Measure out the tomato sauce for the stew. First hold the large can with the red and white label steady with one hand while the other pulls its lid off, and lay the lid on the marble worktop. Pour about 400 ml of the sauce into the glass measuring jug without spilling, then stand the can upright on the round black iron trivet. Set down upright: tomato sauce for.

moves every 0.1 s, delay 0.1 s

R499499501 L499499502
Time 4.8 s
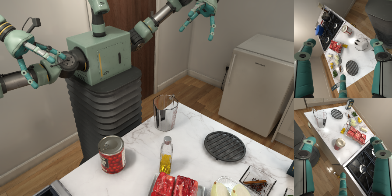C535 R418589417574566486477504403142t500418647i571541647m429541647e345612411 L549577485448560439449535579142t500582647i571459647m429459647e549562581

R499496502 L499496502
R499490502e500491500 L499490502e501491498
R500480502e500481500 L500480501e501482498
R500470501e499471501 L499470501e500472498
R500463501e497463504 L500463501e500467497
R500462501e496462504 L500462502e499466497
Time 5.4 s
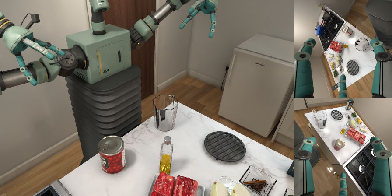C535 R418585417574566486477504403142t500418647i571541647m429541647e344607412 L549572485448560440449535579142t500582647i571459647m429459647e549558581

R499465502e498466502 L500465502e500467498
R499467502e500468500 L499467502e500468498
R499471502e503473496 L499472501e501470500
R500478501e506481493 L499478501e502475501
hold
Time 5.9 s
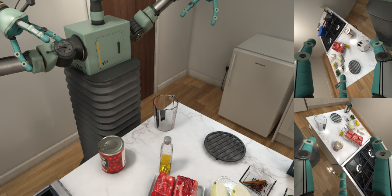C535 R418572417574566486477504403142t500418647i571541647m429541647e343594413 L549559485448560440449535579142t500582647i571459647m429459647e549546580

hold
hold
L500499502
hold
hold
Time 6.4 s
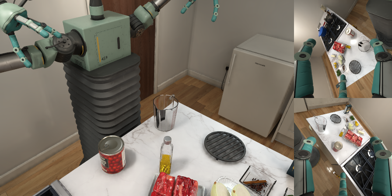C535 R418569417574566486478504403142t500418647i571541647m429541647e345592411 L549557485448560440449535579142t500582647i571459647m429459647e549542581

hold
hold
hold
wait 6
Rt500487493i496498500m504498500
Rt500475484i492495502m508495502
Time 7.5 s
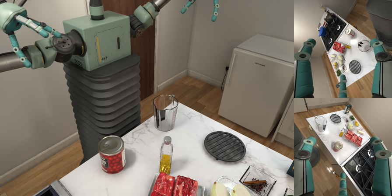C535 R418569417574566486477504403142t500418647i571541647m429541647e345591412 L549556485448560440449535579142t500582647i571459647m429459647e549542581

Rt500473481i491495502m509495502
Ri491495501m509495501
Ri492496500m508496500
Ri493496500m507496500
Ri493496499m507496499
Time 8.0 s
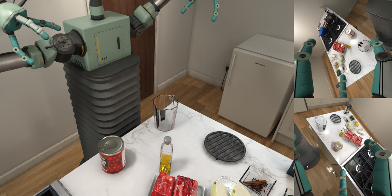C535 R418569417574566486477504403142t500389627i558534649m442534649e345591412 L549556485448560440449535579142t500582647i571459647m429459647e549542581

Ri493496499m507496499
Ri493496498m507496498
hold
hold
hold
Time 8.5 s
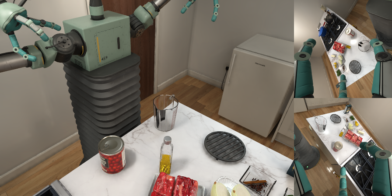C535 R418569417574566486477504403131t500388626i547527646m453527646e345591412 L549556485448560440449535579142t500582647i571459647m429459647e549542581

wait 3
R499498503
hold
hold
R499498502
R499498502
hold
hold
R499506500500499499500 L497503500499501499500t500496500i496502500m504502500
R499515498499498498500 L494508497499503497500t500488500i489506500m511506500e505505497
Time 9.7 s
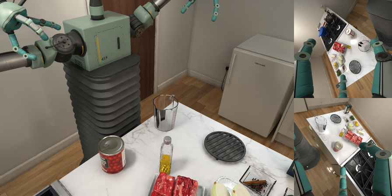C535 R418569417574566486477504403131t500388626i547527646m453527646e344591412 L549556485448560440449535579142t500582647i571459647m429459647e549542581

R500531495498496495500 L489518491498506493500t500488500i490506500m510506500e508508495
R500546491497494492500 L484528485498508489500t500490500i491506500m509506500e509508491
R501560487497492490500 L479538480497511486500t500494500i491506500m509506500
R501570485498491489500 L475544476497513483500t500495500i490505500m510505500
R502575486498492488500e522610524 L472548475496515482500t500495500i490505500m510505500
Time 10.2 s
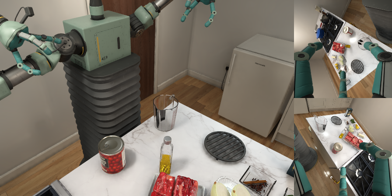C535 R418583414580559489485503401131t500388626i547527646m453527646e357609403 L544565480450565443460541582113t500566647i555469647m445469647e551544580

R502577487497494488500e508609546 L470549475496515481500t500494500i490505500m510505500
R505577488496497489500e499603563 L469550475495516481500t500492500i490506500m510506500
R508577488496500490500e495593576 L470550475495516481500t500492499i490506499m510506499
R512576488497503490500 L471551475496515481500t500491500i490506495m510506495
R516576488497505491500 L472551475496515481500t500491500i490506491m510506491
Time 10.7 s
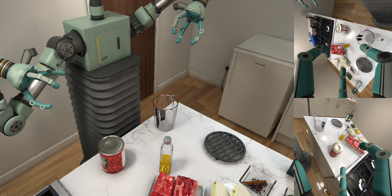C535 R420608409588547493492501400131t500388626i547527646m453527646e362649417 L535583471455573448485551585085t500556647i541476647m459476647e553545572

R519575488497508491500 L472552474496515481500t500492500i489507487m511507487
R523574489497510492500e534562578 L471551474496515481500t500489495i490506491m510506491
R526573490497513493500e538554581 L471551474496516481500t500488491i497502495m503502495
R530572492498515493500e535544584 L470551475495516481500t500488488i497501498m503501498
R533570496498517494500e530533589 L470551475495516481500t500488490i498501499m502501499e484488447
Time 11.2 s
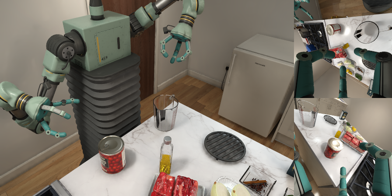C535 R429639403592535481480499402131t500388626i547527646m453527646e370676448 L524604460466581453518555582049t500538640i526485633m474485633e553543558

R536568500498518494500e528524591 L470550475495515481500t500492498i495503498m505503498
R536564503498518494500e526515587 L472547477496514482500t500493502i486508493m514508493
R535558504498517494500e524508579 L475542479496513484500t500505503i500500501m500500501
R529546504499514495500e516503560 L480533484497510488500t500502497
R521534503499510496500e509500541 L486524489498507491500t500498496i505497503m495497503
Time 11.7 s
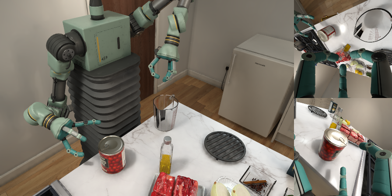C535 R442664402588527461459499409131t500388626i547527646m453527646e380686481 L514623450476586454546551573034t500530636i519489631m481489631e546538538

R512519502499506498500e503499522 L492514494499504495500t500496497i503499501m497499501
Re501499510 Lt500498499
hold
R500500501
L499499502
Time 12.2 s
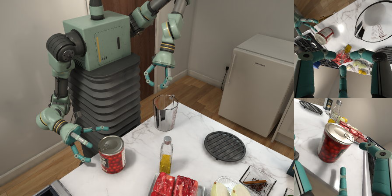C535 R446671403586524454453500412131t500388626i547527646m453527646e382686492 L511628448479587455552549570038t500527632i524487633m476487633e541536529

hold
R500499501
R503500499e499501497
R507502496e498501494
R515506491e495501487
R523509487e495501482
R529511484e503503478
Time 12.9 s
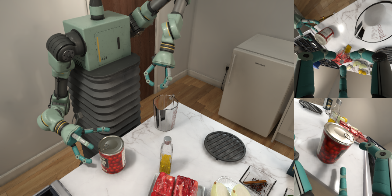C535 R448672401586524454453500412131t500388626i547527646m453527646e382686490 L511628448479587455552549570038t500527632i524487633m476487633e541536529

R532512482e513505478
R531510484e520506480
R527507486e520506483
R520504490e513504486
R513502494e506502489
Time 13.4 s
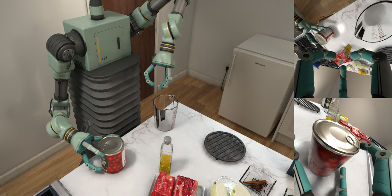C535 R459676395586524454453500412131t500388626i547527646m453527646e385687483 L511628448479587455552549570038t500527632i524487633m476487633e541536529

R507500497e501501492
Re500500495
hold
hold
hold
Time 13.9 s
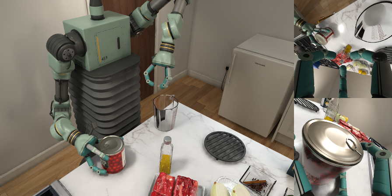C535 R463677393586524454453500412131t500388626i547527646m453527646e386687480 L511628448479587455552549570038t500527632i524487633m476487633e541536529

L500499501
Rt500504503i492495500m508495500
Rt500517514i484490500m516490500
Rt500529519
Rt500523514i491495500m505497500
Rt500533514i494497500m506495500
Rt500534512i491492499m511489499
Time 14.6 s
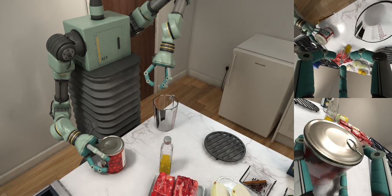C535 R463677393586524455453500412102t500407641i535522647m464524647e386687481 L511628448479587455552549570038t500527632i524487633m476487633e541536529

Rt500539510i488485497m513484497
Rt500544508i486475495
Rt500540507i487471494m513478497
Rt500536506i487469493m512476496
Rt500535506i486468493
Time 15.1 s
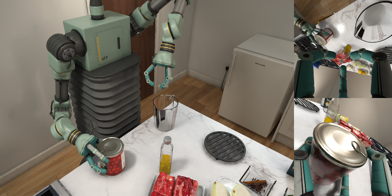C535 R463677393586525455453500412101t500418646i534531648m465532648e386687480 L511628448479587455552549570038t500527632i524487633m476487633e541536529

hold
Rm511475496
hold
hold
R500496503 L498500500501499500500
R501492504 L496501497502498499500
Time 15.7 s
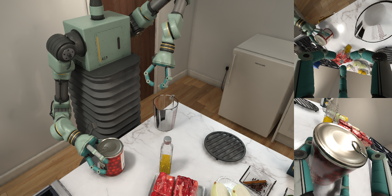C535 R463677393585525454453500412101t500418645i535531648m465532648e386687480 L511628448479587455552549570038t500527632i524487633m476487633e541536529

R506485508500497500500 L493504492505497498500
R512479512499495499500 L490506487507495498500
R522478519500490499500 L486509482510493497500
R531481526500486499500 L483511478513490497500
R538488532500483500500e505501482 L481513475515489496500
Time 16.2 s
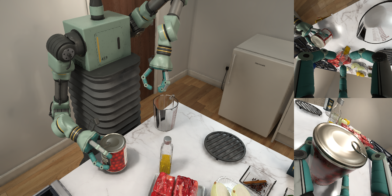C535 R467672396588524459458500409101t500418645i534530648m464532648e386687478 L509630443483590461549542576038t500527632i524487633m476487633e536535523

R541492535500482500500e509501483 L480514473516489496500
R543496536500481500500e511501483 L479514472516489495500
R544497537500480500500e507500477 L479514472516489496500
R545498537501480500500e503498472 L479515472516488495500
R544499537501480500500 L479517473516488496500
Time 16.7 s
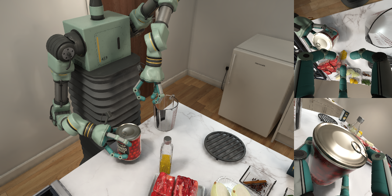C535 R483671410595524481480499402101t500418645i534530648m464532648e388687472 L502636433493598479539522589038t500527632i524487633m476487633e523538504

R539503533501483500500 L479522474515489496500
R533508528501485500500e507498480 L481527476514490496500e470541455
R524512521500489500500e502498485 L484531481511492497500e481544462
R515513515500493500500e498498488 L489533487508494498500e493543470
R508511509e496499492 L493530493e503538480
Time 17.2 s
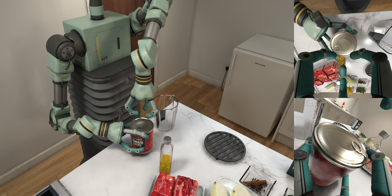C535 R496674421597524500501500400101t500418645i534530648m464532648e390687464 L495646423499600498527503596038t500527632i524487633m476487633e510550486

R504507506501498500500e498499496 L497525498e509531487
Re500500497 L498517501e511524492
L500511502e510517495
L500506502e507512497
R499499502
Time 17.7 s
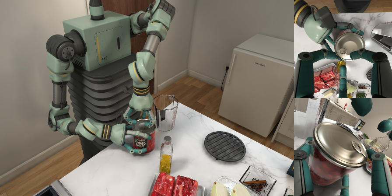C535 R498677422597524503503500400101t500418645i534530648m465532648e389686463 L494654422500600500525500597038t500527632i524487633m476487633e512560481

hold
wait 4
L499497503
hold
hold
hold
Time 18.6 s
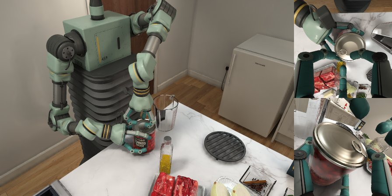C535 R498677422597524503503500400101t500418645i535530648m465532648e389686463 L494655422500600500525500597038t500527632i524487633m476487633e513561481

hold
L500501502500501500500t500499500i499500500m501500500
R499499501 L500504502500502500500t500494498i492504496m508504496
L501511502500505500500t500497500i497501500m503501500e505513496
R499500501 L501516501500507499500t500494497i491505495m509505495e508520495
L501519501500507500500t500501501i502499502m498499502e511524495
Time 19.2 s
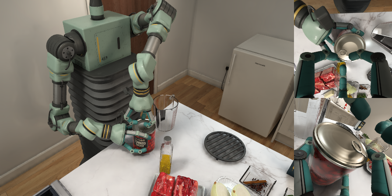C535 R498677422597524503503500400101t500418645i535530648m465532648e389686463 L494656422500600500527500596029t500523631i519489631m481489631e513562481

R499501501 L500519501500505500500e511525495
L500516501e509521496
R499501501 L500512502e508517497
L500508502
L500505502
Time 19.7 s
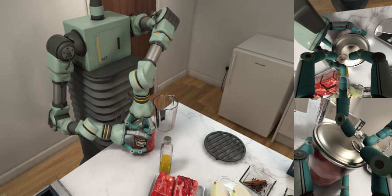C535 R498677422597524503503500400101t500418645i535530648m465532648e389686463 L494663422500600500533500595032t500524632i521488633m479488633e517570480

hold
R499501501
hold
L499500501
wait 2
Lt500495500i496502500m504501500
Lm504502500
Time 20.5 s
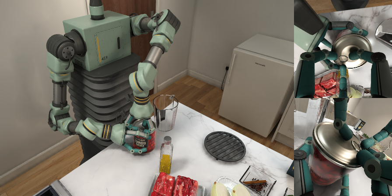C535 R498677423597524503503501400101t500418645i535530648m465532648e389686463 L494664422500600500533500595032t500524632i521488632m479489632e518571479

Lt500495500i496502500m504502500
Lt500501500i496502500m504502500
Li496502500m504502500
Li496502500m504502500
Li496502500m504502500
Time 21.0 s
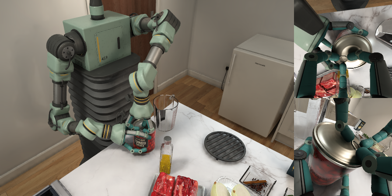C535 R498677423597524503503501400101t500417645i535530648m465532648e389686463 L494664422500600500533500595021t500521632i515491632m485491632e518571479

Li498501500m499499500
Lt500491496i490506493m511506493
L500500502t500483489i480511482m520511482
Lt500479485i474515472m527515472
hold
Lt500480487i473515472
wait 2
L500498501
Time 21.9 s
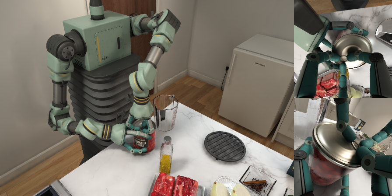C535 R498677423597524503503501400101t500417645i535530648m465532648e390686463 L494664422500600500533500594018t500519631i514492633m485492632e518571479

L500497501
L500495501
L500493502
L500491502
L500489502
L500488503i473516470m528516471
L500487502
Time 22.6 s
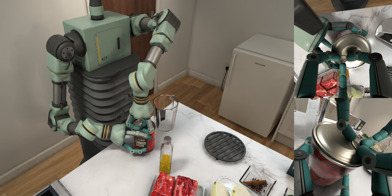C535 R498677422597524503503501400101t500417645i536529648m466532648e389686463 L494664422500600501533500594018t500518632i513491633m485491633e518571480

L500486502
L500486501
L500485501t500480483i474516471
L500488503
L500493503
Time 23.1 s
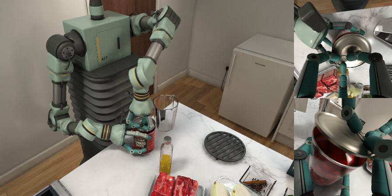C535 R497677422597524503503501400101t500418645i537530648m467533648e389686463 L494659422500600500533500595018t500518632i513492634m485492634e518568480

L500493502
L500492502
L500490502
L500488502t500481485
L500487503
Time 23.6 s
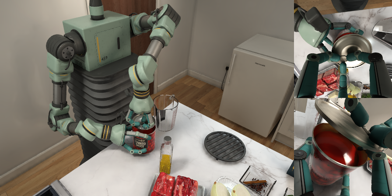C535 R498677422597524503503501400101t500418645i537530648m467533648e389686463 L494657422500600500533500595018t500518632i513491634m485492634e518566481

L500487503
L500487502
L500489502
L500491502
L500494502
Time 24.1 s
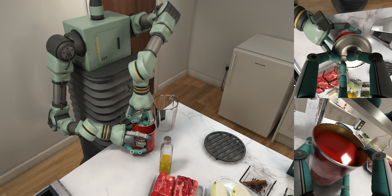C535 R498677422597524503503501400101t500418645i537530648m467533648e389686463 L494653422500600500533500595018t500518632i513491634m485492634e517564482

hold
hold
hold
L505497503
L513497504
L528495506
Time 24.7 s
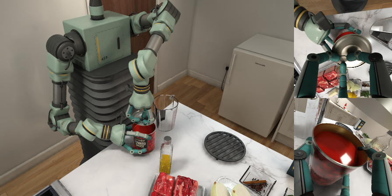C535 R498677422597524503503501400101t500418645i537530648m467533648e389686463 L495652422500600500533500595018t500518632i513491634m485492634e517563482

L543494508
L557493510
L567493512t500482486i475517470m528515469
L571493514
L572495518
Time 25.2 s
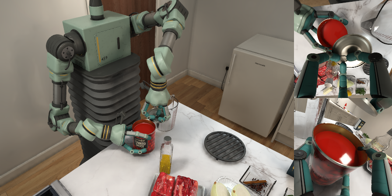C535 R498677422597524503503501400101t500418645i537530648m467533648e389686463 L512650425500600500533500595018t500518632i513492634m485492634e526563487

L571498523
L569501529
L566505536
L563509542
L559513546e541512541
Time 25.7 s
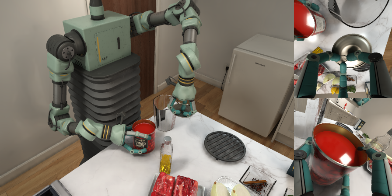C535 R498677422597524503503501400101t500418645i537530648m467533648e389686463 L538650434499600500533500595018t500518632i513492634m485492634e540563498

L555517548e541517543
L551524548e542527543
L546532545500500499500e537531539
L537544537e531539530
L528553528e524546518
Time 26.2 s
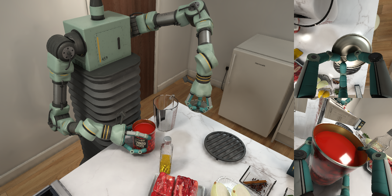C535 R498677422597524503503501400101t500418645i537530648m467533648e389686463 L558659451500600500533500595018t500518632i513492634m485492634e555569514

L517561518
L509564510
L503563505
L500558503
L498546502
